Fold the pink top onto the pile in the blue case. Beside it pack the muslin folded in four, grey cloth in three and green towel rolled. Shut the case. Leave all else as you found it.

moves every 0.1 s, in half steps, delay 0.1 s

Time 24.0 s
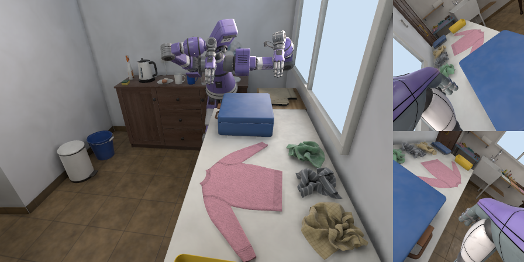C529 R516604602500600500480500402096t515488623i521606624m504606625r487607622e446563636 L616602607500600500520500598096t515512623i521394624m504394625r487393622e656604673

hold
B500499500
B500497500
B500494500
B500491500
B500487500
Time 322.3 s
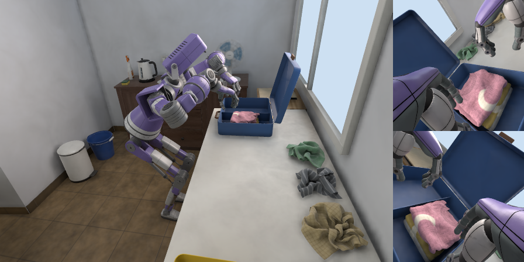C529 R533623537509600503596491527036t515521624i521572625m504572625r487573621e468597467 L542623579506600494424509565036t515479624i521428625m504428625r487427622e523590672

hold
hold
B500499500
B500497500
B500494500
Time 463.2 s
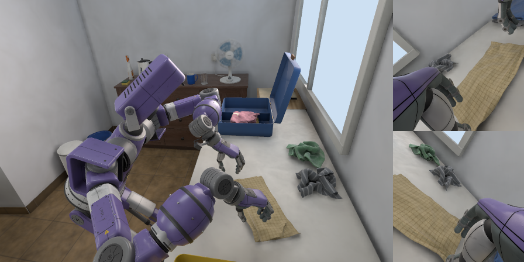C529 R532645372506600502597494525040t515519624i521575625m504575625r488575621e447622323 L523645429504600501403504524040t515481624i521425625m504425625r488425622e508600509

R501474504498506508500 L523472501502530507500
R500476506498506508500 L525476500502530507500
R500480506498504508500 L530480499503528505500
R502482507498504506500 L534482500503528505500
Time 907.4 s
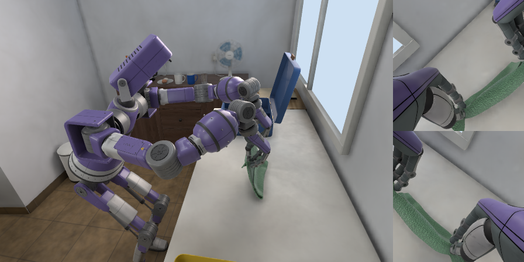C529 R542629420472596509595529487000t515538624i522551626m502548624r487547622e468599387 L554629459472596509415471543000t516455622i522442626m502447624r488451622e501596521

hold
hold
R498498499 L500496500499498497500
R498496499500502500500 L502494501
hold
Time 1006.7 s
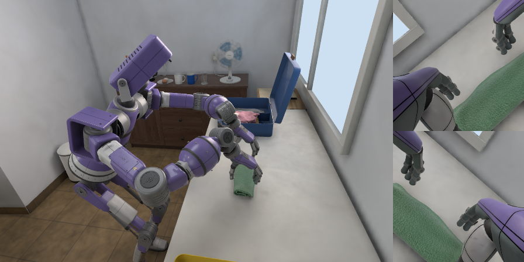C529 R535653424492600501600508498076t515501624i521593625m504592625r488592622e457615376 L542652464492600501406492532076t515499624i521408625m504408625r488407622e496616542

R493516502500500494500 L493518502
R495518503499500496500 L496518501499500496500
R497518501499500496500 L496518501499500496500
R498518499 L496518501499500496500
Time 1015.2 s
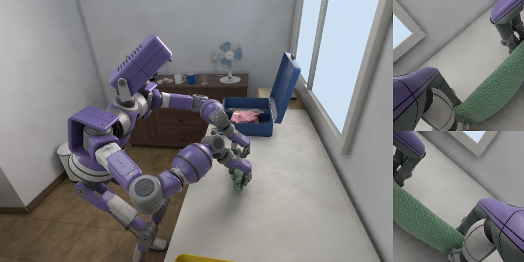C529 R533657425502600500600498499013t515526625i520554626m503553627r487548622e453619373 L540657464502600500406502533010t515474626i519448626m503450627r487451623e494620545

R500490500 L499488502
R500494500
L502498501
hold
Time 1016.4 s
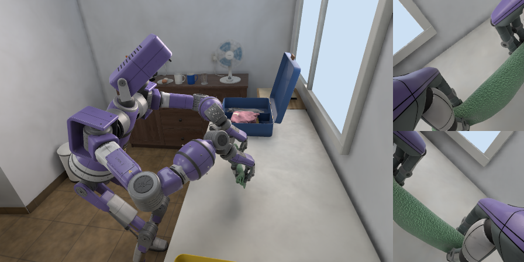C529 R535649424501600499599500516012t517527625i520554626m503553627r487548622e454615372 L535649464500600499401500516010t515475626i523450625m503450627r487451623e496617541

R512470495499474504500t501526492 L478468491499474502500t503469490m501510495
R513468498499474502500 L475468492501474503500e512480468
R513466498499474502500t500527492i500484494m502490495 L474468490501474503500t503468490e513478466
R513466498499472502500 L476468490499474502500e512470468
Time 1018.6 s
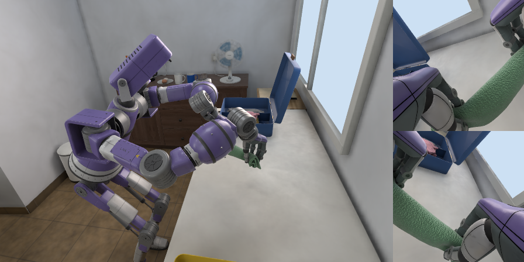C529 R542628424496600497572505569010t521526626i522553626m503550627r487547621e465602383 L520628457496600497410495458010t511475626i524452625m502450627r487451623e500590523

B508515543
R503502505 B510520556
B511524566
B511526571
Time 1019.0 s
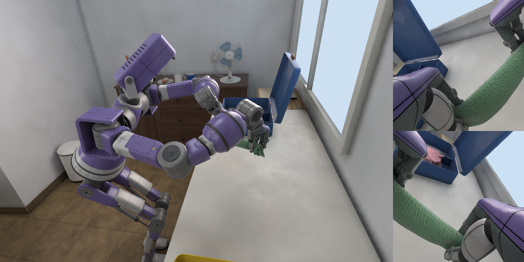C529 R553629451496600496562505578010t520527626i517553626m503550626r487547621e484603402 L527629480496600496416495446009t511475626i524452625m502450627r487451623e498590546

B511527574
Rm501491496 B511526572
R501500498500500500500 B511524568
R501500498t496528491 B510521559
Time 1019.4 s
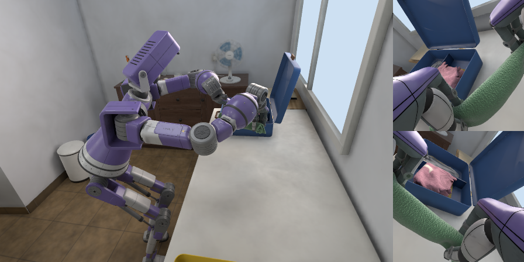C529 R562629495497600495544506589009t522527626i516553626m503549626r487547621e505603432 L530628518497600495429495430009t510475626i524452625m502450627r487451623e488590576

B508516545
Lr501505497 B505511530
Rt495528491 B503505515
B506502511
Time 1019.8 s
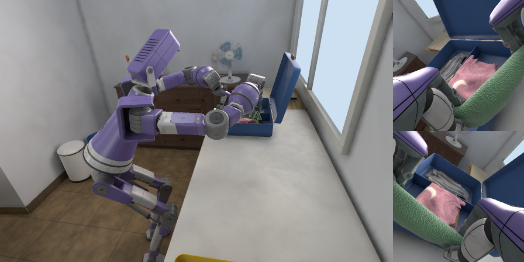C529 R563629521498600495533506594008t523527626i516553626m503548626r487547621e512602448 L529629540498600495438495422009t510475626i524452625m502450627r487451622e482590590

B518502522
Ri503483494 B533505540
B546509556
B553511564
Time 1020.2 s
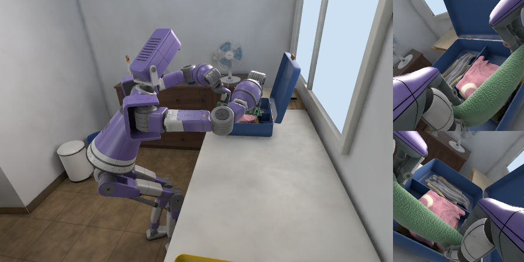C529 R567628532498600495528505596008t523528626i516553626m503548626r487547621e521603457 L532628549499600495443495418009t510475626i524452625m502450627r487452622e483590596

B554511565
B550511562
B540509551
B527505535
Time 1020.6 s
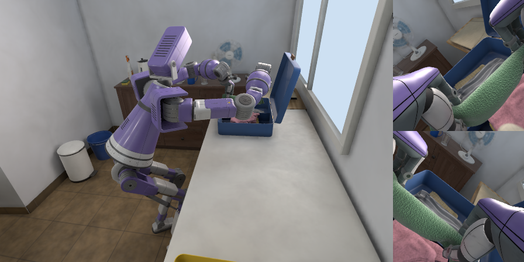C529 R580629577499600494508506600008t525528626i517552626m503548626r487547621e551603496 L542629586499600495460495408009t509475626i524452625m502450627r487452622e483590624

Rt493528491 B512502515
hold
hold
hold
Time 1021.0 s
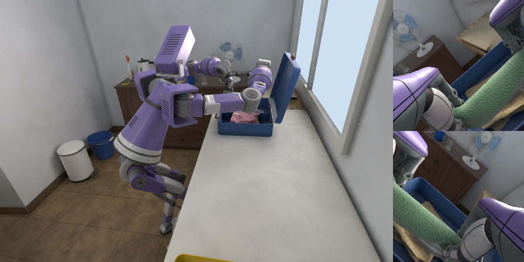C529 R581629586499600494503506600007t525528626i517552626m503548626r487547621e554602501 L543629594499600494464495407009t509475625i524452625m502450627r487452622e483590627

hold
hold
hold
hold
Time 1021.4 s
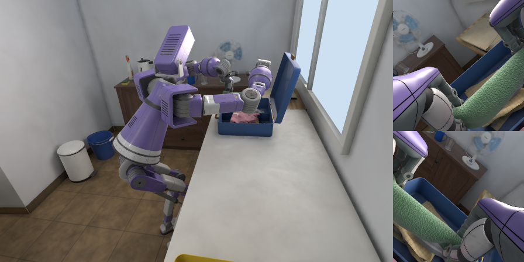C529 R581629586499600495504506600007t525528626i517552626m503548626r487547621e554603501 L543628593499600495464495407009t509475625i524452625m502450627r487452622e483590627

R507510498497500501500 L509512499497500501500e501492498
R516522497496500501500 L516524497495500503500e504490495
R523536495491500501500 L521534494493500502500e504492495
R523544495489500503500 L521542494489500503500e503498497
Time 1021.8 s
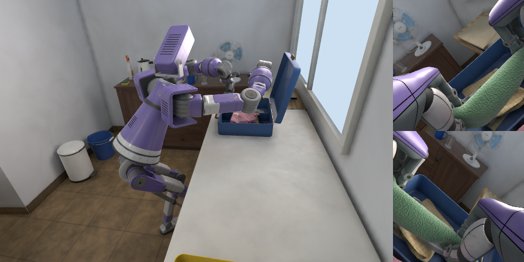C529 R583632585499600492504508600007t525528626i517552626m503548626r487547621e554603502 L545632593498600492464492407009t509475626i524452625m502450626r487452622e483589626

R518546497489500503500 L518546497489500503500e501494498
R512552495489500503500 L511552497489498503500e500500500
R509548499489500501500 L509550499487498500500e499514504
R507552498489500501500 L505552497487500502500m503509496e498526506
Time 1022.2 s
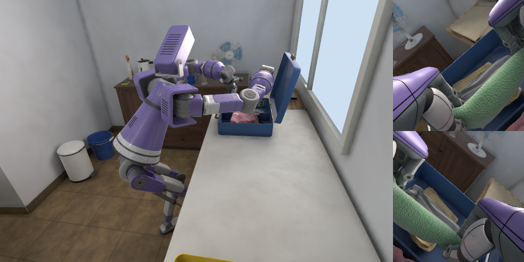C529 R586643584496599483503517599007t525527626i517552626m503547626r487547621e553606506 L548643592497599484465483408009t509476626i524452625m502450626r487452622e484590626

R504542499491500501500 L504544501489500501500
R502532501493500502500 L502534501493500502500
R500520500 L500520500
R500504500498500499500
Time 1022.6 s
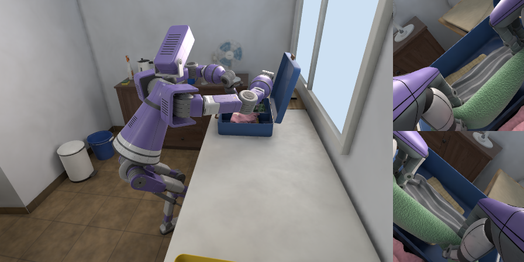C529 R587650584495598478503522598007t525527626i517552626m503547626r487547621e552608509 L549650592495598478465478409010t510476626i524452625m504450627r487452622e483594627

hold
L498500499
hold
R501504498 L498504499498500499500
R501508498498500499500 L499508497
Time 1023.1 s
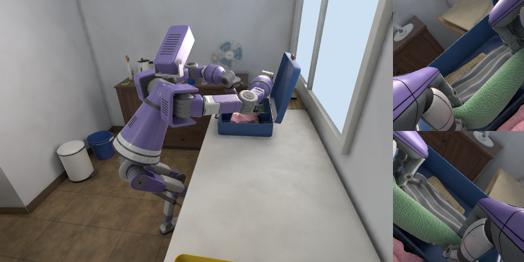C529 R587650584496598478504522598008t525527626i517552626m503547626r487547621e552608509 L549650591495597478465478409010t510476626i524452625m504450627r487452622e483594627

R501510498496500501500 L499510496496498501500
R501510498 L499510496t507467490
R501510498497500501500 L499512497496500501500
R501512496497500501500 L499512497
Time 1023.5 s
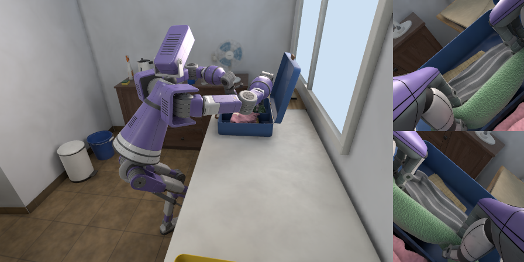C529 R587652583495597476504524597008t525527626i517552626m503547626r487547621e552608509 L549652591495597476465476409010t510476626i524452625m504450627r487452622e483596627

R501512498496500501500 L498512499496500499500
R500512500496500501500 L500512500496500501500
R499512502496500501500 L499512502496500501500
R502512501496500501500 L499512502496500501500r501503499
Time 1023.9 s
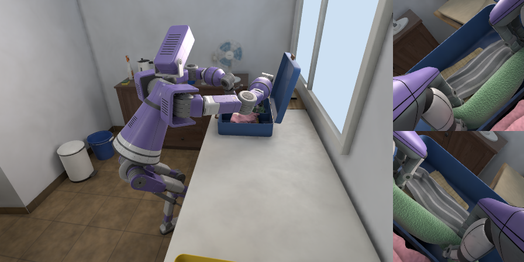C529 R587654583495596474503526597008t525527626i517551626m503547626r487547621e552609510 L549654590495596474465474410009t510476626i524452625m504450627r487452622e483597627

R501512503496500501500 L499512504496500501500
R501512504496500501500 L501510504496500501500
R501512504496500501500 L501512504496498501500
R501512503496500501500 L501510504496498501500
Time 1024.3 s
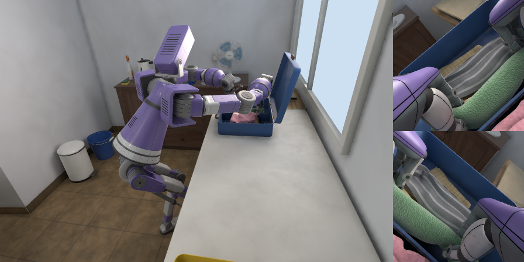C529 R587657583494596471503529596008t525527626i517551626m503547626r487547621e551609514 L549657591495595471465471411009t510476626i524452625m504450627r487452622e482599628

R501510503 L501510504
R501508503 L501506503497500501500
R501504503498500499500 L499504502
hold
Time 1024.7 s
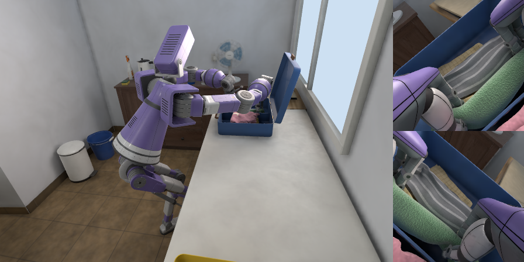C529 R587659584494595470503530595008t525527626i517551626m503547626r487547621e550609515 L549659592494595469466469411009t510476626i524452625m504450627r487452622e482600628

hold
hold
R501500498502500501500t493528491i502485494m501495497r500501501 L500502500502500501500t507468491m501508496r501502499
R501500498504500501500t492517495i503495498m501506499r499510502 L500502500504502499500t506480495i497500499m500497498r500492501
R501502498506500500500t490500498i502516501m500518501r498523501 L501500498506502500500t505498499i498483502m500483500r499481501
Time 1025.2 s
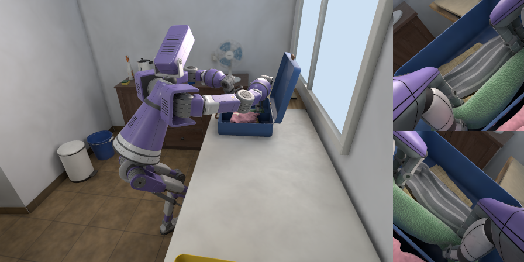C529 R587659584494595470503530595008t525526626i519551626m503547626r487547622e550609515 L549659592494595470466470411010t510476626i524452625m504450627r487452622e482600628

R501500498506500500500t489491498i500525499m500525501r499525500 L499500497507500498500t505508499i499474502m500475499r499471501
R498498499506500500500t492487499i499522498m501519499r501516499 L500500500507500498500t504511499i498476499m501479499r501478499
R498498499507500498500t496488499i499516497m501515498r502510499 L499498502507500498500t502510499i498482497r501489498
R499498502509498499500t499496500i500504499m501507499 L499496502509500499500t501503499i499492498m500496499
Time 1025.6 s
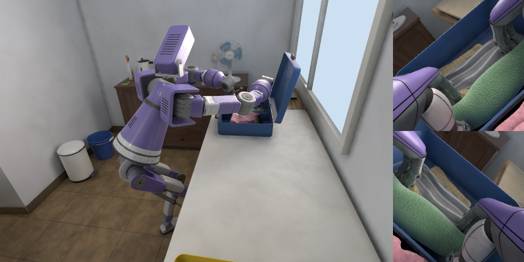C529 R587659584494597475504525597042t515518624i521577625m504573626r487573622e551611511 L549659592495597475464475410043t515483625i521426626m504424626r487423622e483600627

R501496503509498499500i500499500m500503500 L500496500509500499500i500499500
R501496503509500499500 L502496501507500498500t500499500m500501500
R500496500507502498500t501501500i500499501 L501494503507500498500
R499494502507500498500 L501494503509500499500e506486494
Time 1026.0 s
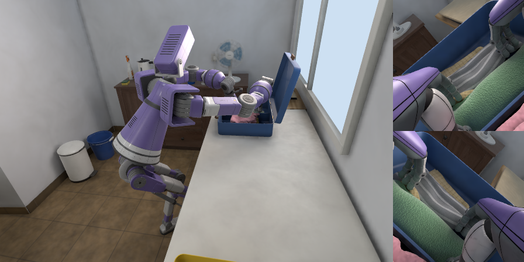C529 R587658584496598481504519598048t514515624i521578625m504578625r488577622e552612508 L549658592496598480464480409046t515484624i521422626m504423625r487422621e484599627

R501492503507500498500 L501492503508500500500
R501494503506500500500 L499494502506500500500
R501496503506500500500 L499494502504500499500
R499496502
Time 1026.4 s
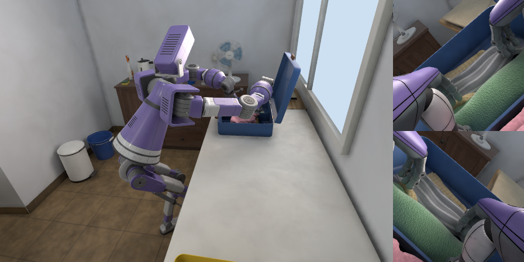C529 R587657585497599485504515599047t515516624i521578625m504578625r488577622e552613506 L549657593497599486464486408046t515484624i521423626m504423625r487422621e484596626

hold
hold
hold
R499484502 L499484502503500499500
R499468502503500499500 L501466503
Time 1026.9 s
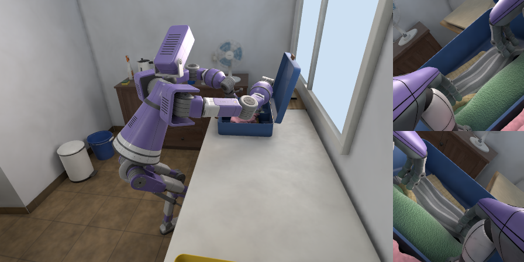C529 R587656585497599487504514599047t515516624i521578625m504578625r488577622e552613506 L549656593497599486464486408046t515484624i521423626m504423625r487422621e484596626

R499450504504500499500 L499450502504500499500
R497444501504500499500 L499444502
R497438503 L497440501
R496438501498500499500e505462506 L497438501e494464500
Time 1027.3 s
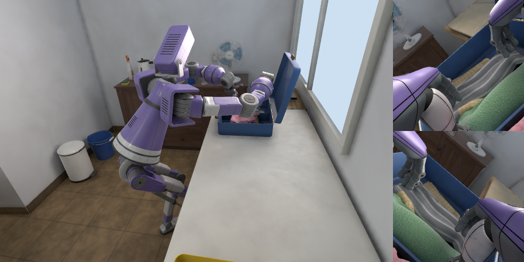C529 R587646586498599489504511599047t515516624i521578625m504578625r488577622e553608505 L549646594498599489464489407046t515484624i521423626m504423625r487422621e484590626

R495436503496500501500e503454511 L495438503497498501500e493462502
R496442501496500501500e500462513 L493440502496498501500e489456501
R496450501497500501500 L494448500e490452497
R496462501497500501500 L496462499e493462496
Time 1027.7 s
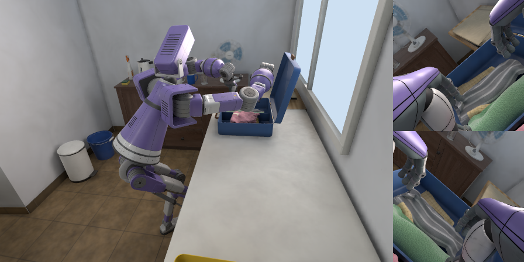C529 R586633586497599487504513599047t515516624i521578625m504578625r488577622e553601508 L548633594498599487465487407046t515484624i521423626m504423625r487422621e482581626

R498480499 L498480499
R498492499
hold
R500500500
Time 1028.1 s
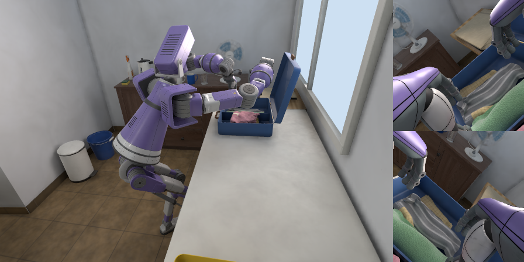C529 R585629586497599486504514599047t515516624i521578625m504578625r488577622e553599508 L547629594498599487465487407046t515484624i521423626m504423625r487422621e482579625

hold
hold
R493494483501508498500 L489490507500506500500i500501500r500504500
R485488462503518499500 L478478516503510499500t500491499i500506499m500502499
R478482443505524497500 L468468523506512495500t500498500i500503500m500502500r500501500
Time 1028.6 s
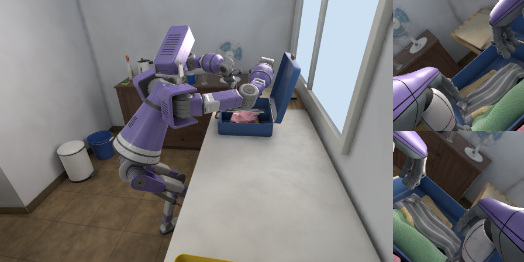C529 R584629584497599486508514599047t515516624i521578625m504578625r488577622e554600502 L546628595497599487462487408045t515483624i521423626m504423625r487424621e479578627

R472480435505528497500 L463464526508514496500t500495500i500504500m500502500r500501500
R471480430503530497500 L459462529509516497500t501483497i500510498m500506499
R471480430503532497500 L459462529509516497500t500499500i500501500m499500500
R471478432505530497500 L459462529508516496500t499505501i500497501m500500501
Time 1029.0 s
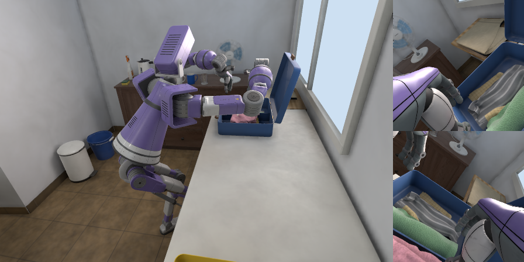C529 R579625570497600490528510595047t515516624i521578625m504578625r488577622e555602484 L538621601499600493453494412025t516470623i521433624m504428624r487426621e470575634

R470478430504530499500e490490419 L459462529508516496500t499510502i500494501m500499501e445480527
R471478430504530499500 L459462529508516496500
R471478430504530499500 L459462529508516496500
R471478430503532497500 L459462529508516496500
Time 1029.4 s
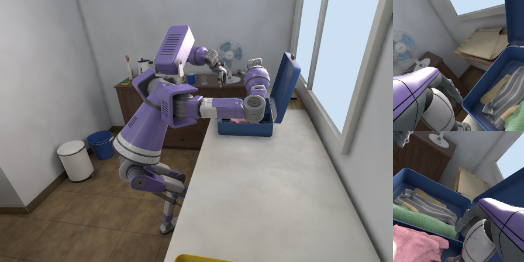C529 R574621558498600494546506588047t515516624i521578625m504578625r488577622e553600471 L531614606502600498444500417037t515479625i521427625m504427625r487426621e461572638

R470478430503532497500 L459462529509516497500
R471478430505532497500 L459462529509516497500
R473480433504530499500 L461462530508516496500
R477484447503524499500 L468470523505512497500
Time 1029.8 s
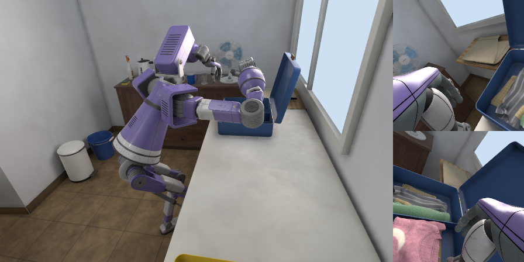C529 R567615541500600499568501573047t515516624i521578625m504578625r488577622e546598454 L521605613506600505433507426038t515480625i521427625m504427625r487426621e445572644

R481486459501518498500 L475478519504508499500
R491492476500510500500 L486488510503506499500
hold
L502500501
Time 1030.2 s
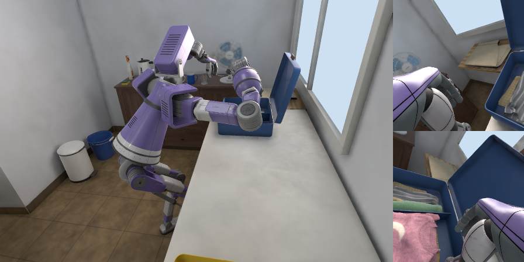C529 R564613534500600500576499565047t515516624i521578625m504578625r488577622e544597449 L517601617508599507429510430038t515480625i521427625m504427625r487426621e440572645

hold
B499500499
B498497492
B496493479
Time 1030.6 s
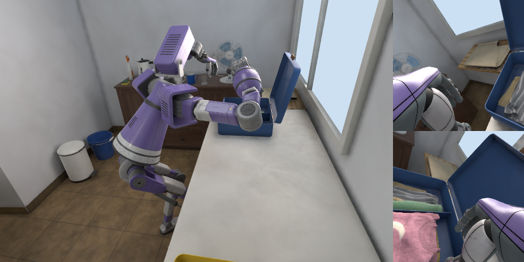C529 R564613534500600500576500565047t515516624i521578625m504578625r488577622e543597448 L517601617508599507429510430038t515480625i521427625m504427625r487426621e441572644

B494488463
B492483448
B489479437
B487477429
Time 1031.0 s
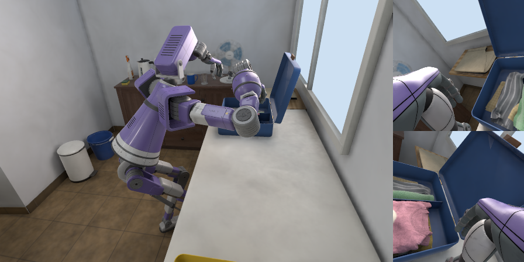C529 R565613517500600500581500558047t515516624i521578625m504578625r488577622e537597434 L526601604508600506423510437038t515480625i521427625m504427625r487426621e452572639

R499500497 B487476427
B487475424
B487477429
B488479434
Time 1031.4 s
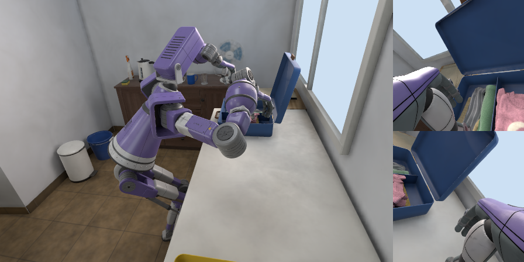C529 R560613473500600500593500537047t515516624i521578625m504578625r488577622e510597396 L543601566509600504410510457038t515480625i521427625m504427625r487426621e482572616

B491482446
B493486459
L501502503500500500500 B496491472
hold
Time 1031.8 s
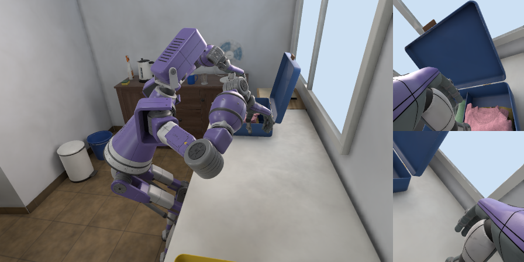C529 R552613447500600500597500523047t515516624i521578625m504578625r488577622e494597381 L549601542510599503405510471038t515480625i521427625m504427625r487426621e495572602

hold
hold
L514482509501504498500t500505500i500495500m500495500r500495500 B500500499
L526464517501508496500
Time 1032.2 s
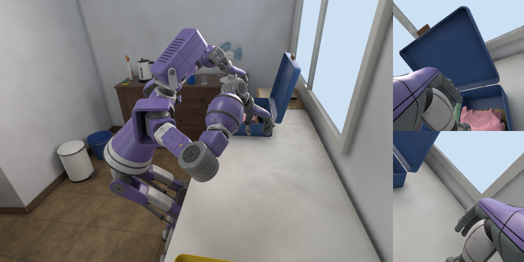C529 R551613446500600500597500522047t515516624i521578625m504578625r488577622e494597380 L549601541510599503405510472038t515480625i521427625m504427625r487426621e495572602

L542448526502512492500
L551442533500516492500
L558440535501516490500
L559442533501516490500
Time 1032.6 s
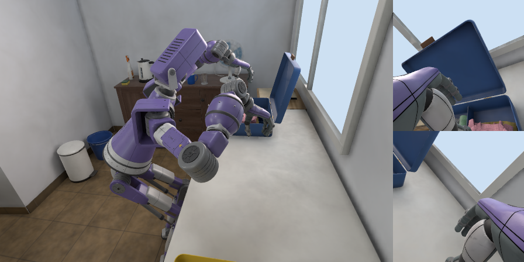C529 R551613445500600500598500522047t515516624i521578625m504578625r488577622e493597380 L559589546515599502403515482047t515484625i521422625m504422625r487421621e493572603

L562444530501516490500e501494496
L566446531501516490500e504492493
L570450530501516490500e510492488
L573454529501516490500
